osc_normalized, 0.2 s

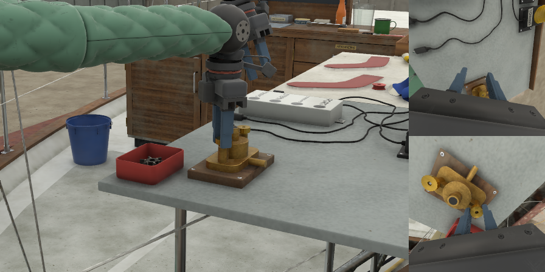R 744 -60 80, 0 0 -100, 65 -76 0, 26. L 751 187 164, 36 -4 -93, 78 -54 32, 44. Camera 1071 -1118 424, -31 90 -29, 94 33 2

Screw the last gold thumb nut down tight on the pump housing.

[0.004, 0.001, 0.000, -0.008, 0.010, -0.671, 0.71, 0.000, 0.000, 0.000, 0.000, 0.000, 0.000, 0.19]
